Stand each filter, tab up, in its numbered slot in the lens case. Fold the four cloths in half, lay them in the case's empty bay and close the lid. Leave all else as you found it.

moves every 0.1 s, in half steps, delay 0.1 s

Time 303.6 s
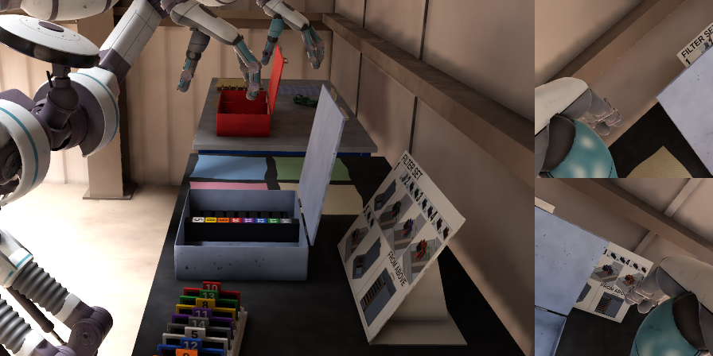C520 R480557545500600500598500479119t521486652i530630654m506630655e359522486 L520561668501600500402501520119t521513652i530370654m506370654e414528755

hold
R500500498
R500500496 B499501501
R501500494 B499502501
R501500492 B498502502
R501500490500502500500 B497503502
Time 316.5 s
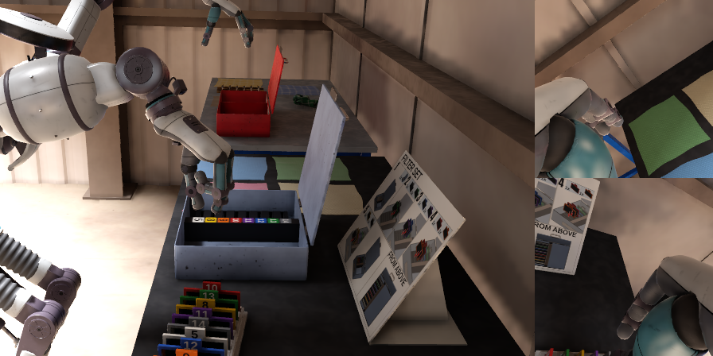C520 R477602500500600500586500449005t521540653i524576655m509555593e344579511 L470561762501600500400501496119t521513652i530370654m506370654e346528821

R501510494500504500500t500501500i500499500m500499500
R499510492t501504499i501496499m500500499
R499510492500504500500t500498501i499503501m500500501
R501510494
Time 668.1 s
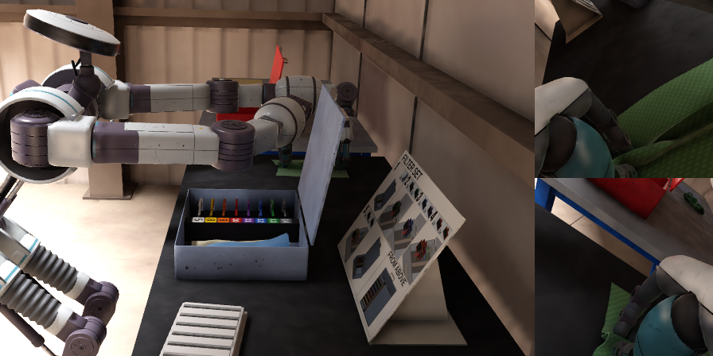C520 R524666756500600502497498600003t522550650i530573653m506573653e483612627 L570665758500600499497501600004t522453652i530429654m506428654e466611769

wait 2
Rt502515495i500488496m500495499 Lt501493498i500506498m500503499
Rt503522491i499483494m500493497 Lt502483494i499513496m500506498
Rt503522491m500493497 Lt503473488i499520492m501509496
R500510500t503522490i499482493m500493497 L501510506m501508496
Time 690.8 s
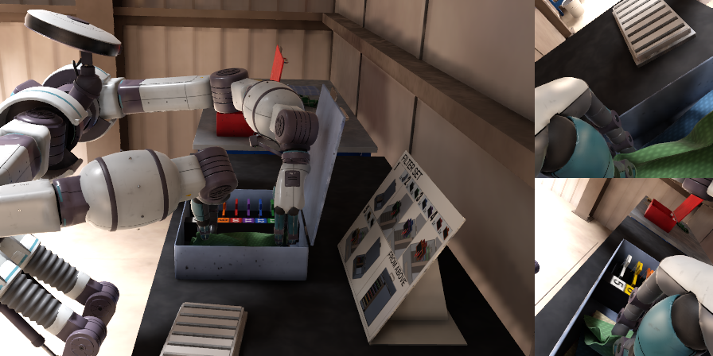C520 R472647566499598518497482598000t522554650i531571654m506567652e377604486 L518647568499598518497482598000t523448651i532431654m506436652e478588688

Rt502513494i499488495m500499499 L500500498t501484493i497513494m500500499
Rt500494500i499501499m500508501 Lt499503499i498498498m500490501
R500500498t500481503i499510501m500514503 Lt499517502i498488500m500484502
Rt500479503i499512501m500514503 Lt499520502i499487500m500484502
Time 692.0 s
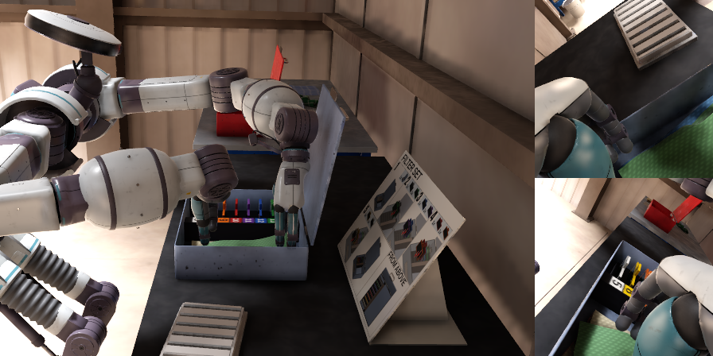C520 R472645565499598518497482598034t521531653i530585654m506585654e376604486 L517645567499598518497482598033t521469653i530415655m506417654e477587687

R501478488498500500500t500496500i500504500m500504500 L500476486498500502500t500504500i500496500m500490501
R501472490496500500500t500499500i500502500m500502500 L501472488496500502500t500501500i500500499m500495500
R500466496494500499500t500495500i500505500m500504500 L502468496496500500500t500504500i500497499
R500464502494500499500t500498500i500501500m500501500 L502464502496500500500t500502500i500498500m500502499e499478508
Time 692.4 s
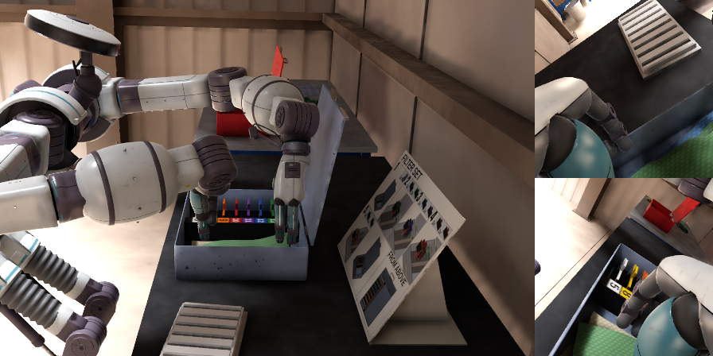C520 R472639563499599515497485599041t521527653i530589654m506589654e376603486 L517639565499599516497484599040t521472653i530413654m506409655e477586685

R499460508492500499500t500495500i500504500m500504500 L499460508492500499500t500505500i500495500m500499500
R501458512490500499500t500499500i500501500m500502500 L499458512490500499500t500502500i500498500m500499500
R500460518490500501500t500496500i500504500m500505500 L500460518490500499500t500505500i500495500m500496500
R501464522490500501500t500499500i500501500m500501500 L501464524492500501500t500502500i500499500m500499500
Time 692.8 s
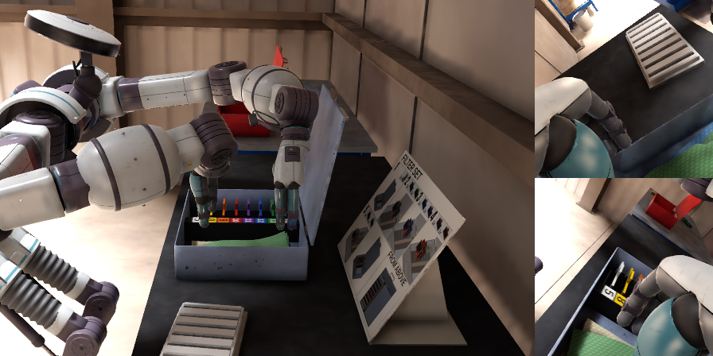C520 R472631565500600509497491600048t521524653i530592654m506593654e380603486 L517631567500600510497490599047t521476653i530408654m506408654e477583691

R499472522492500499500t500495500i500504500m500504500 L501470524492500501500t500505500i500496500m500496500
R500480520494500499500t500493500i500507500m500506500 L500478520t500507500i500494500m500494500
R499490512t500490500i500509500m500509500 L499490512t500509500i500490500m500491500
R500496504 Lt500507500m500493500
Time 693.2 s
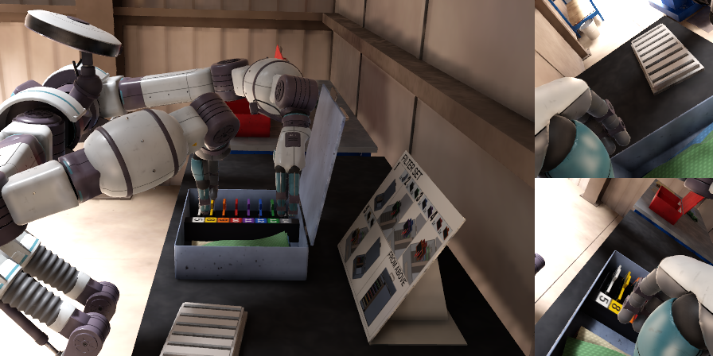C520 R472626569500600505497495600063t521516653i530600655m505600655e384603487 L517626571500600506497494600062t521483653i530401654m506401655e478582697

hold
hold
hold
B494500500
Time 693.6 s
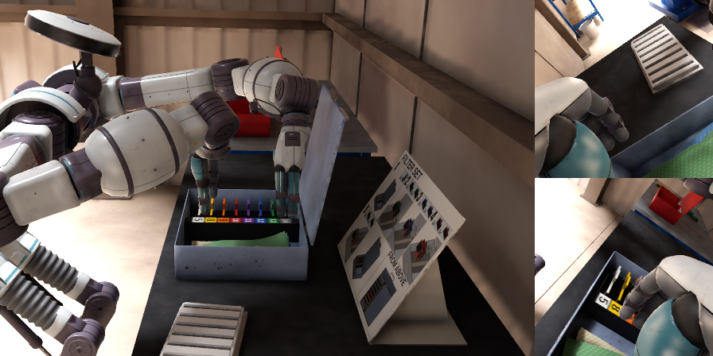C520 R472626569500600505497495600070t521513653i530603654m505603654e384603487 L517626571499600506497494600070t521487653i530397654m506397654e478582697

L500500500498500500500 B483500500
B469500500
B457500500
B447500500
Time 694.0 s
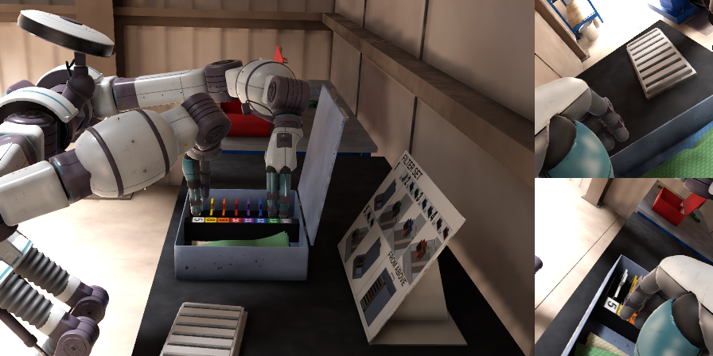C520 R464627568499600505497495600070t521513653i530603654m505603654e378603487 L510627570499600505497495600070t521487653i530397654m506397654e472582697

B440500501
B435500501
B433500501
B434500500
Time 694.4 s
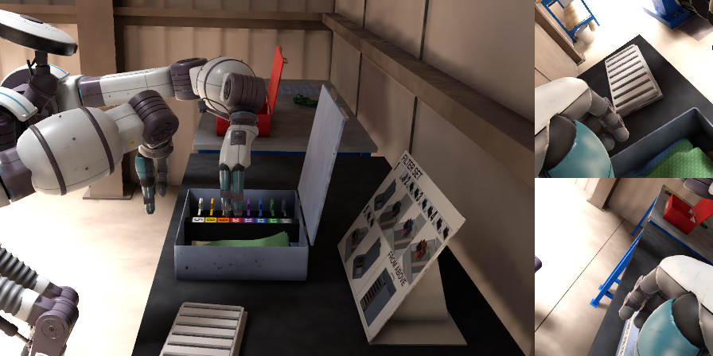C520 R435626568499600505497495600070t521513653i530603654m505603654e347603485 L480626570499600505497495600070t521487653i530397654m506397654e440582696

B437500500
B442500500
L504502500 B449500501
B459500501
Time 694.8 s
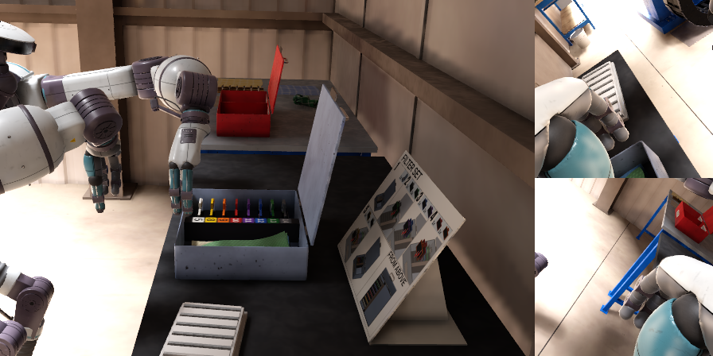C520 R409626567500600505497495600070t521513653i530603654m505603654e323603485 L455626569500600505496495600070t521487653i530397654m506397654e416582695

B471500500
B484500500
hold
hold
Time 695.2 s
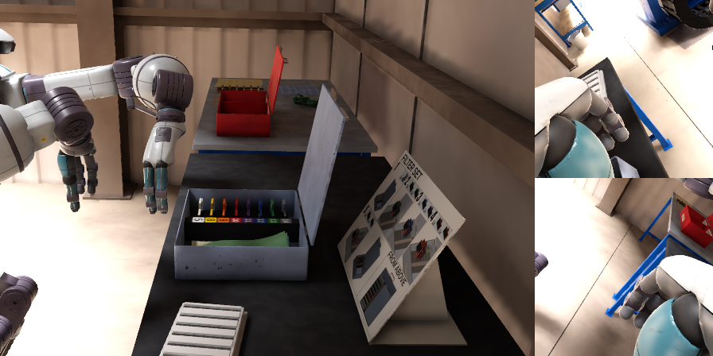C520 R401626566500600505497495600070t521513653i530603654m505603654e314603484 L446626569500600505496495600070t521487653i530397654m506397654e407582695

hold
hold
hold
hold
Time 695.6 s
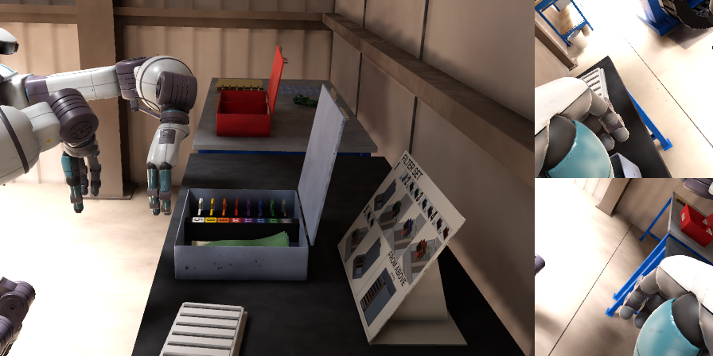C520 R402626567500600505497495600070t521513653i530603654m505603654e315603484 L447626569499600505496495600070t521487653i530397654m506397654e408582695

hold
hold
hold
hold
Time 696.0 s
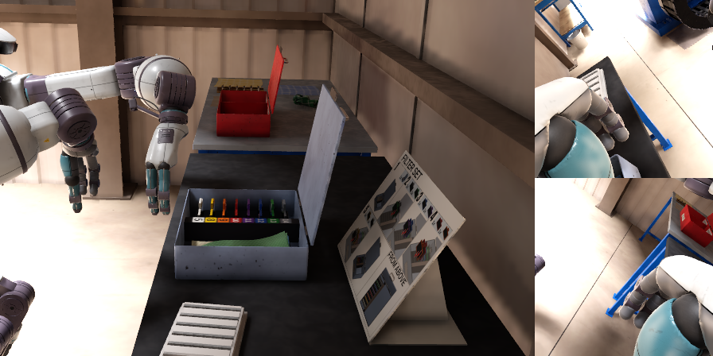C520 R402626567500600505497495600070t521513653i530603654m505603654e315603484 L447626569499600505496495600070t521487653i530397654m506397654e408582695

R505490495502506500500t500504500i500498500m500499500 L496496518
R511480489504512500500t500507500i500495500m500495500 L496494536
R518468484504520500500t500510500i500492500m500492500 L495492556498500500500
R524462481506524503500t500505500i500495500m500490500 L492490568e501496571
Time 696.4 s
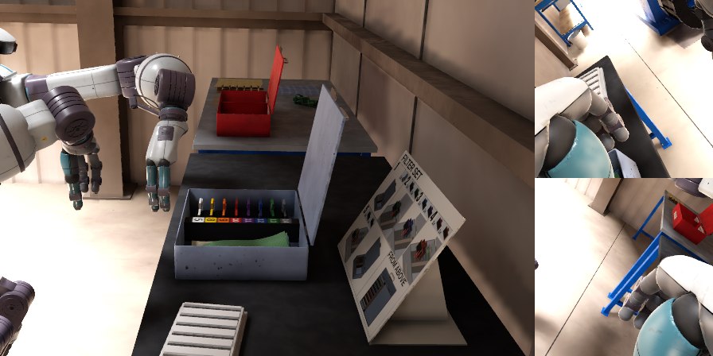C520 R404622564500600507505493600059t521519653i530598655m506598655e314603484 L446625575500600505496495600070t521487653i530397654m506397654e408582702

R527458475506526503500t500503500i500495500m500495500 L492488582498500502500e498492586
R527456475506528501500t500503500i500495500m500496500 L491486592498500502500e494496596
R527454475506528501500 L489482605e489500609
R529456479508528501500t500499500i500499500m500499500 L486482613498500500500e484502613
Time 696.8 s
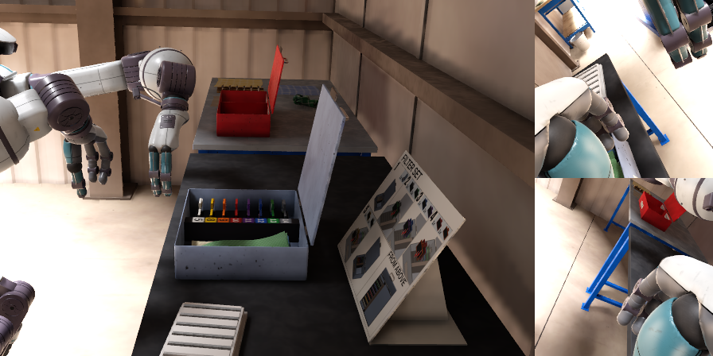C520 R410613559500599512524488596048t521523653i530591655m506592654e313602484 L444623594500600503496497600070t521487653i530397654m506397654e407581722

R530456482508526501500t501505500i500497500m500498500 L488480617498500502500e478502614
R532458484506526503500t500501500i500499500m500499500 L486482617498502502500e472504611
R536458486504524502500t500502500i500498500m500499500 L486484617498502502500e469510609
R537458490504524500500i500501500 L484488617498500502500e463512608
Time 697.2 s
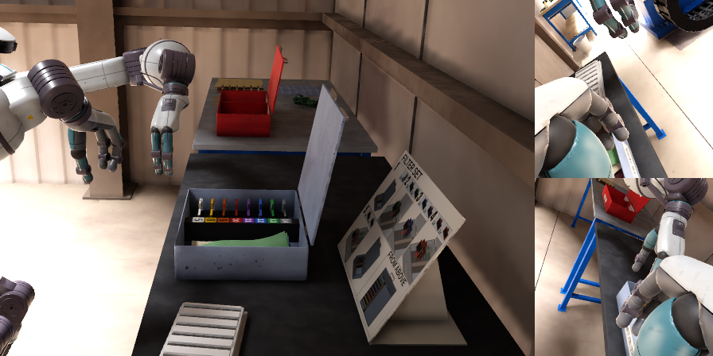C520 R416604556501599517542484590045t521525653i530590655m506590654e315601484 L441619618501600500497500600070t521487653i530397654m506397654e402582746

R541456495506524501500 L482486617500496502500e457504604
R542458499506524501500m500501500 L476492618502490502500e451502601
R548452502506526501500 L474490616502486502500e443502604
R555452509506528501500 L474494616500486502500e437504601
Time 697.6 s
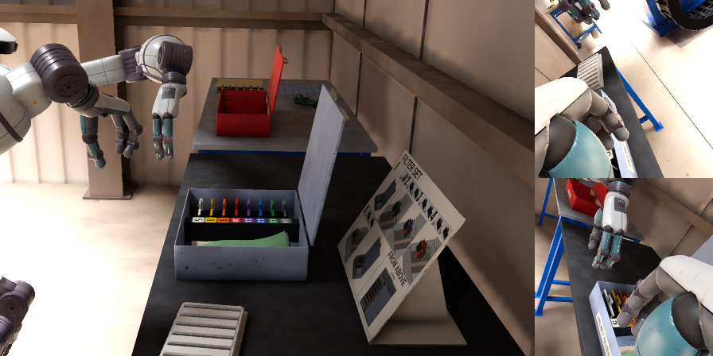C520 R424596555503598521555481581045t521525653i530591655m506591654e319601485 L438617639501600500492500600070t521487653i530397654m506397654e395583763

R565450516506528501500 L474494616500486502500e432504598
R572450523506528501500 L472498615502486502500e426504596
R573450527506528499500 L472496615502486502500e425506588
R571452527504526498500 L470498613502486502500e419512587
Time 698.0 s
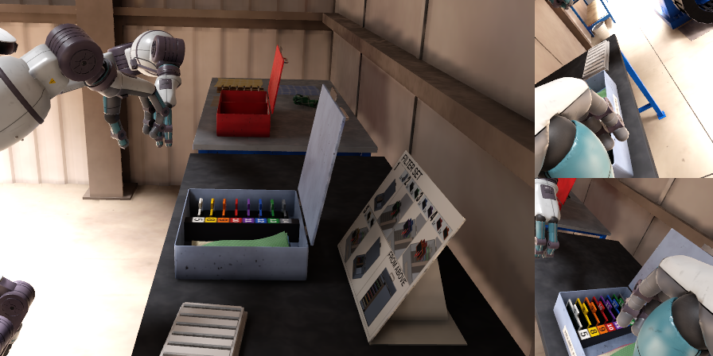C520 R440584559506597525572478566045t521525653i530591655m506591654e333598489 L431616666501600500480501598070t521487653i530397654m506397654e377585789

R571450527504526500500 L472494613500486502500e416512580
R573452527506526501500 L472498611502486502500e414514574
R573450527506526499500 L475496606502486502500e418512565
R573450527506526499500 L474498596502488502500e425514553
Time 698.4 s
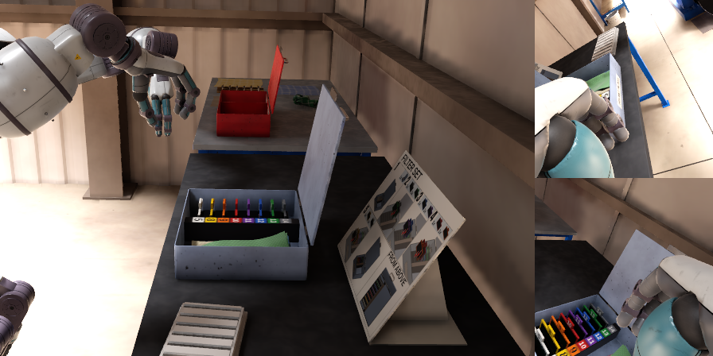C520 R455574565509595528583477551045t521525653i530591655m506591654e347594495 L425616689500600500470500595070t521487653i530397654m506397654e359588805

R573446527506526499500 L480494582500490500500e428510548
R573454527504528500500 L481498570502492500500
R575458527504528500500 L487498557502492500500
R579460530506528499500e551468541 L491498541
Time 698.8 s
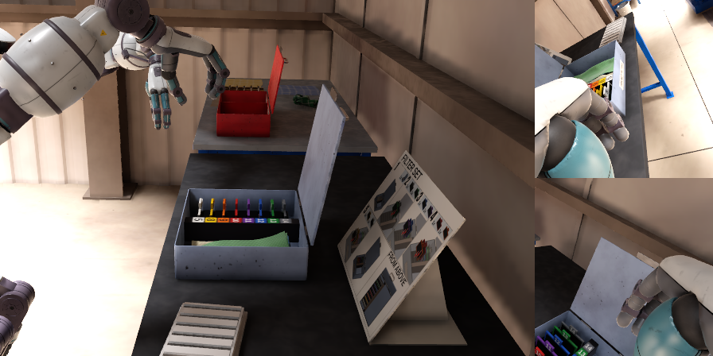C520 R469564570513594530591477535045t521525653i530591655m506591654e356589501 L422615703501600500465500594070t521487653i530397654m506397654e348589812

R581464530506524499500e553466545 L495500524500498502500
R581468530504520498500e554468549
R583476528502516498500e556468553
R587482529502516498500e552472555
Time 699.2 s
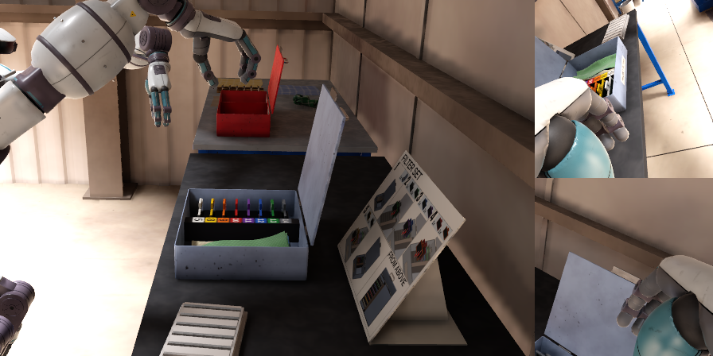C520 R488557576517593532595476518045t521525653i530591655m506591654e371580513 L421615708500600499463500593070t521487653i530397654m506397654e344590815

R587486531502514498500e553472559
R587488531502514498500
R587492531502514498500
R589492531502514498500
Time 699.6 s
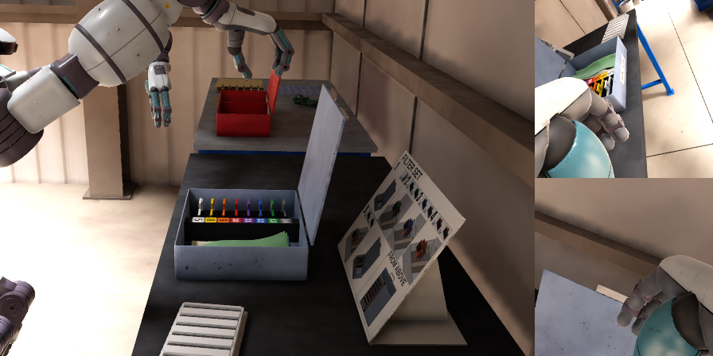C520 R506554582519592533597477508045t521525653i530591655m506591654e383575527 L421615708500600500463500593070t521487653i530397654m506397654e344591815

R589492531502514498500
R587492531500516498500e543468578
R581494530500516498500
R573494527502516498500
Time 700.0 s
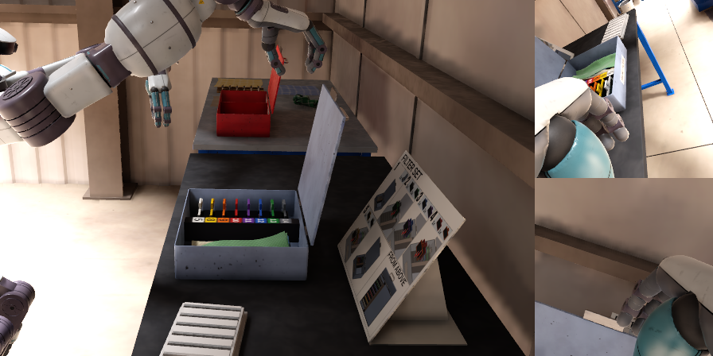C520 R522552587522592532597477499045t521525653i530591655m506591654e391571539 L421615708500600500463500593070t521487653i530397654m506397654e344591815

R562500524502516498500
R552502518502514498500
R542504515
R537506513500504498500
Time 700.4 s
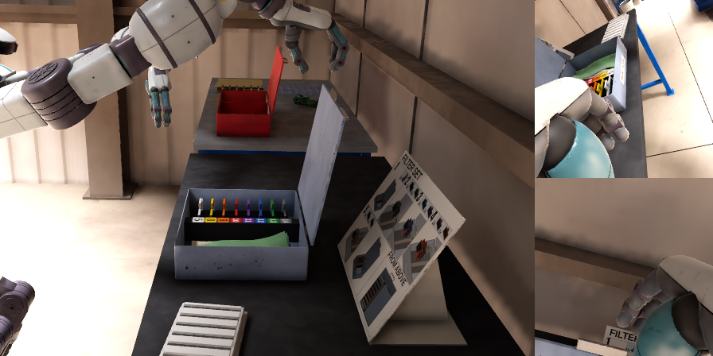C520 R535552592524591533597478489045t521525653i530591655m506591654e399565557 L421615708500600500463500593070t521487653i530397654m506397654e344591815

R533510514
R529512514
R526516515
R524520515
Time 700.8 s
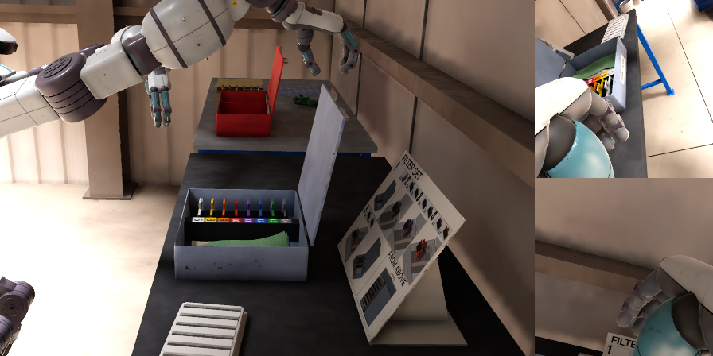C520 R541555595525591533597477489045t521525653i530591655m506591654e402565567 L421615708500600500463500593070t521487653i530397654m506397654e344591815

R519524510
R513524510
hold
R502504500
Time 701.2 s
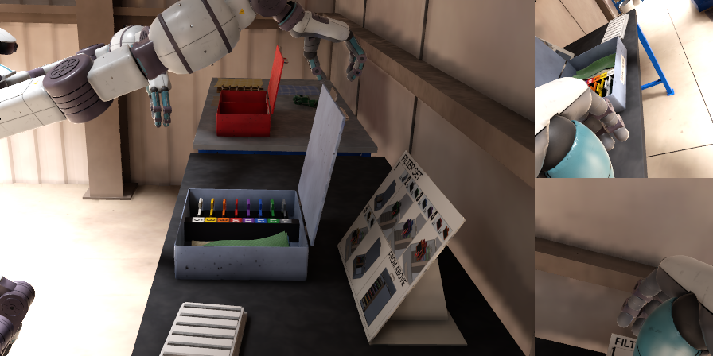C520 R544559597525591532597477489045t521525653i530591655m506591654e403566569 L421615708500600500463500593070t521487653i530397654m506397654e344591815

hold
hold
R502510502t500502500i500498500m500498500
R502518500i500499500m500499500 L500500500
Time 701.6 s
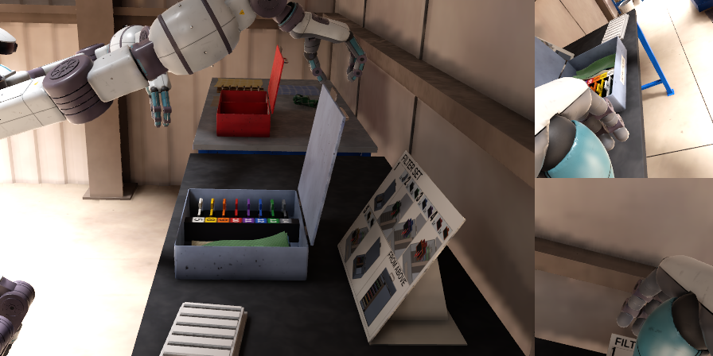C520 R544559597525591532597477489045t521525653i530591655m506591654e403566569 L421615708500600500463500593070t521487653i530397654m506397654e344591815

R504526498t500505500i500497500m500498500
R504524498t500502500m500497500
R504526502i500499500m500499500e501508488
R502524502t500504500i500497500m500498500
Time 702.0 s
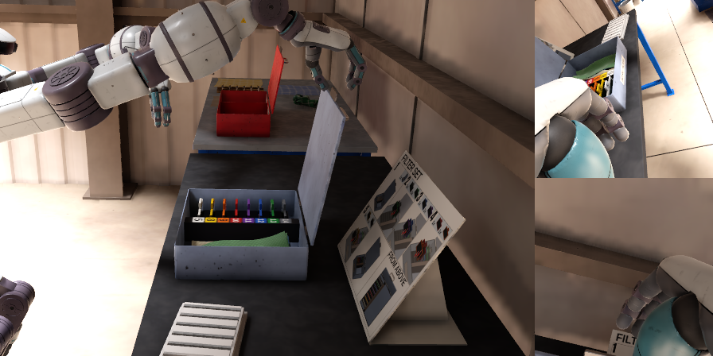C520 R545564597525591532597477489039t521529653i530588655m506588654e404569566 L421615708500600500463500593070t521487653i530397654m506397654e344591815

R498520500t500501500i500499500
R496520498t500501500
R496520500500500500500t500504499i500497499m500498499
R496520500t500501500i500499500m500499500
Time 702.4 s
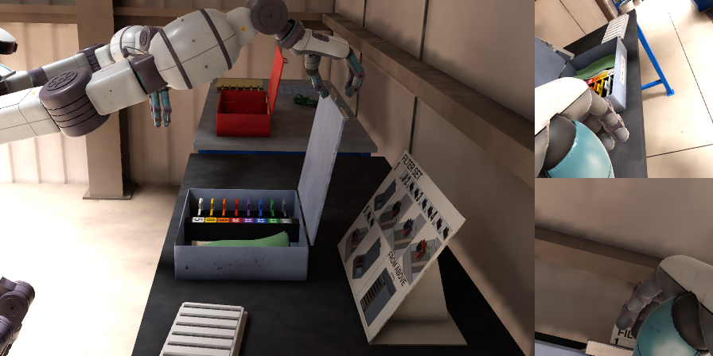C520 R545569597526591532597477488034t522531653i530586654m506587654e403573561 L421615708500600500463500593070t521487653i530397654m506397654e344591815

R496520500t500503500i500498500m500499500
R498516502t500503500m500499500
R498510500t500498500i500501500
Ri500501500
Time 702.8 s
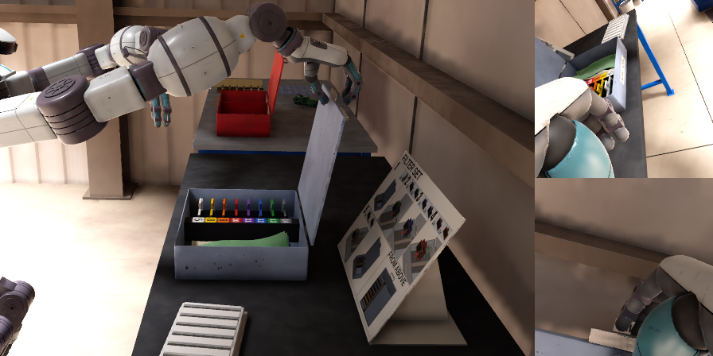C520 R544572597526591532597477488030t522534653i530584654m506585654e402575559 L421615708500600500463500593070t521487653i530397654m506397654e344591815

hold
Rt500501500i500499500m500499500
Rt500505500i500496500m500496500
hold
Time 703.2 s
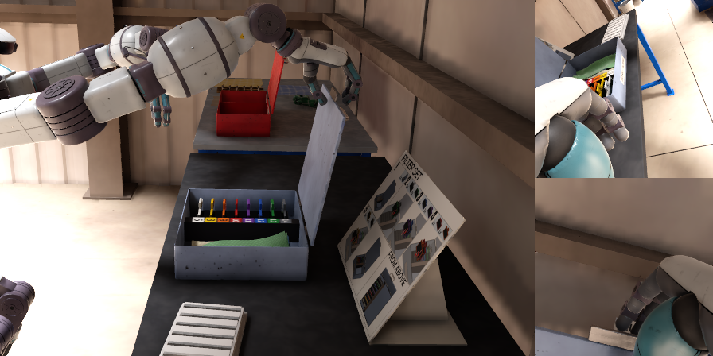C520 R544572597526591532597477488030t522533653i530584654m506584654e402575558 L421615708500600500463500593070t521487653i530397654m506397654e344591815

Rt500499500i500501500m500501500
Rt500503500i500499500m500499500
Rt499500500i500499500
Rt500501500i500499500m500500501
Rt500504499i500497500m500499500
Rt500502500i500498500m500497500
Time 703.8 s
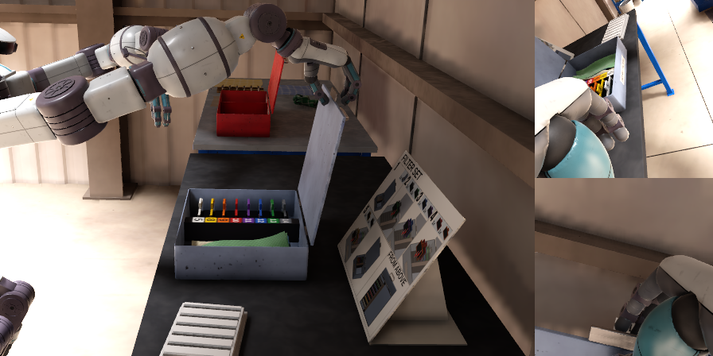C520 R544572597526591532597477488025t521536653i530581654m506582655e402575558 L421615708500600500463500593070t521487653i530397654m506397654e344591815

Rt500503500i500496500m500495500
Rt500502500i500496500m500495500
Rt500501500i500499500m500500499
Rt500504499i500498499m500500499
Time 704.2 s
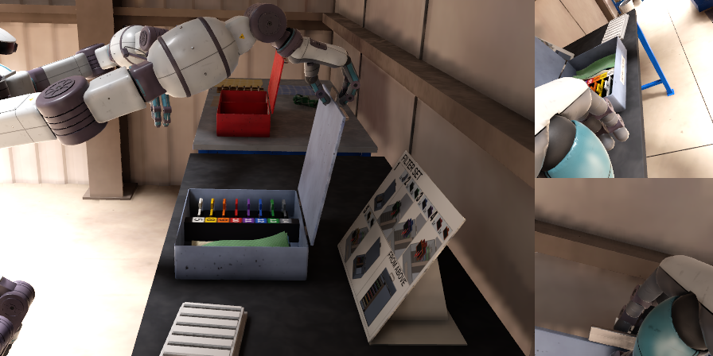C520 R544572597526591532597477488018t522539653i530577654m506578654e402575558 L421615708500600500463500593070t521487653i530397654m506397654e344591815

Rt500501500i500499500m500499500
Rm500500501
Rt500502500i500499500m500499500
Ri500498500m500499500
Rt500503500
Ri500498500m500499500
Rt500499500i500501500
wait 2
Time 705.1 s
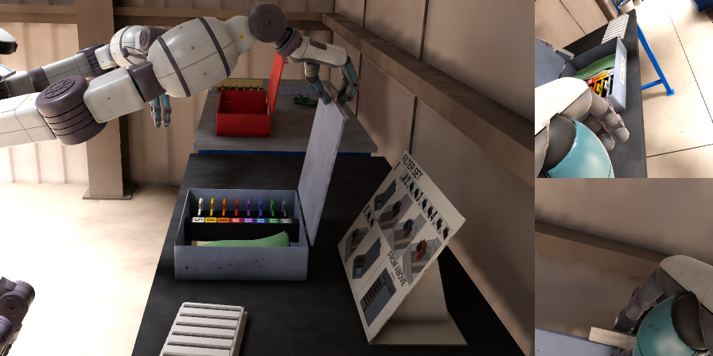C520 R544572597526591532597477488014t522541653i530574654m506576654e402575558 L420615708500600500463500593070t521487653i530397654m506397654e344591815

hold
hold
R496500500
R492500499
R482498498500498498500
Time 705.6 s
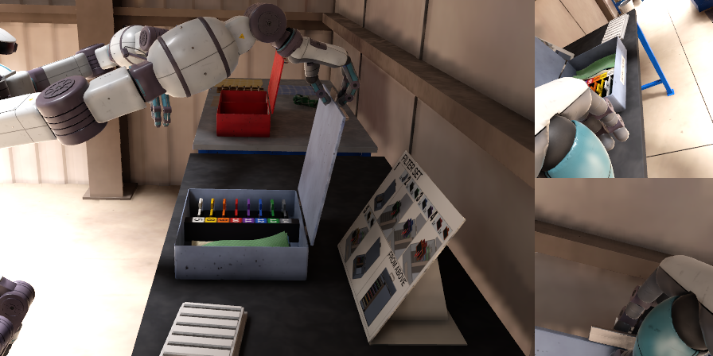C520 R543572597526591532597477489015t521540653i530575654m506576654e402575557 L421615708500600500463500593070t521487653i530397654m506397654e344591815

R472496499502498496500
R462496497503496494500
R454496496503496492500
R452498498503496492500e468516434
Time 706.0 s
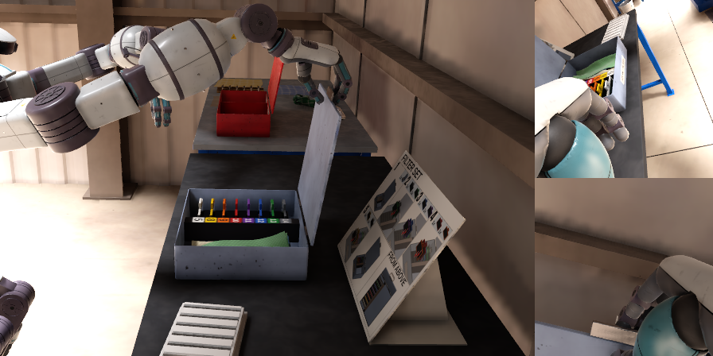C520 R537571597528590533596473490016t521540653i530576654m506576654e397579546 L421615708500600499463500593070t521487653i530397654m506397654e344591815

R452500498505496495500
R454500498505496495500m500499500
R454502498503494494500
R454504498503494494500
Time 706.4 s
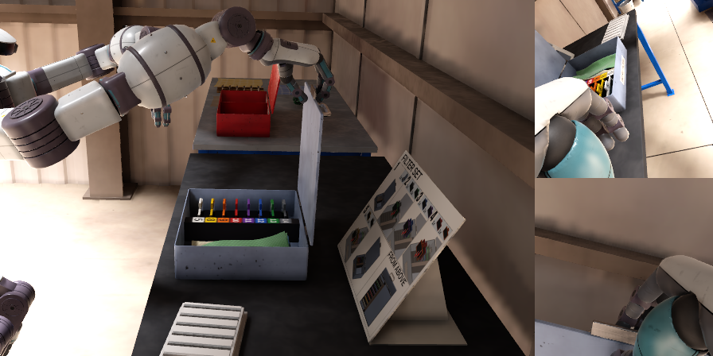C520 R528571596533588535594468491015t522540653i530576654m506576654e390583534 L421615708500600499463500593070t521487653i530397654m506397654e344591815

R454504498503494494500
R454506496503496494500e467514454
R454508496503496494500e467516456
R454508498503494494500e465514457
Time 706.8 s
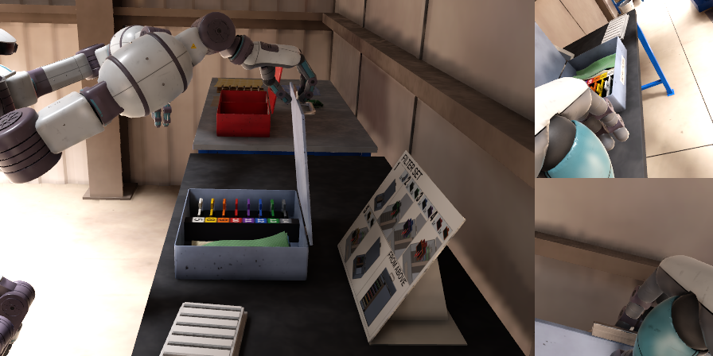C520 R518571596536585537593463494015t522540653i530576654m506575654e383586524 L421614708500600499463500593070t521487653i530397654m506397654e343590815

R456516499503494494500
R458510499503494494500
R458512499503494494500t500501500
R462512497501494494500
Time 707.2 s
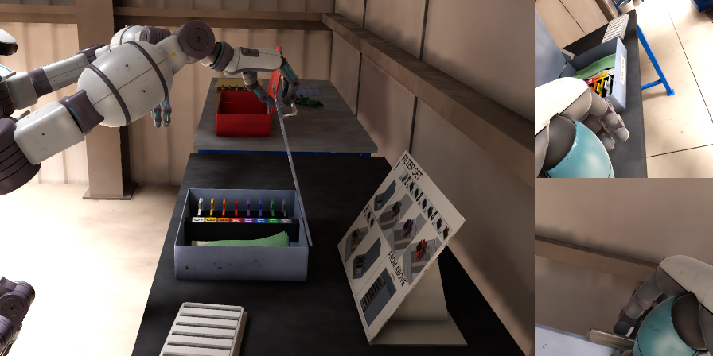C520 R510573596539583540591459496016t521539653i530576654m506575654e378589518 L421615708500600499463500593070t521487653i530397654m506397654e344591815

R468510498501496494500
R476508499t500502500
R484508500502498498500
R492504499
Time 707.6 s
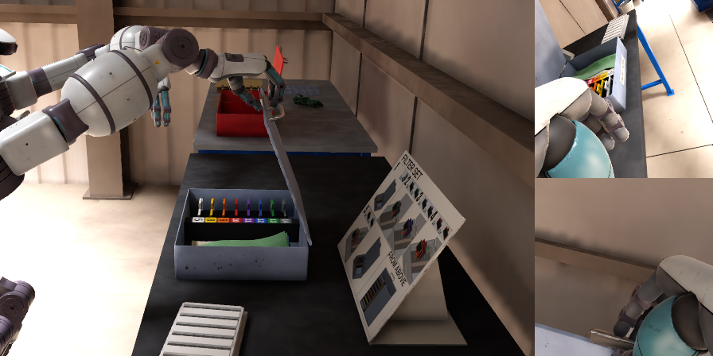C520 R503575596541581541589455498016t521539653i530576654m506575654e372593512 L420615708500600500463500593070t521487653i530397654m506397654e344591815

R498502500500498500500t500502500
Rt500502500
hold
R500502502
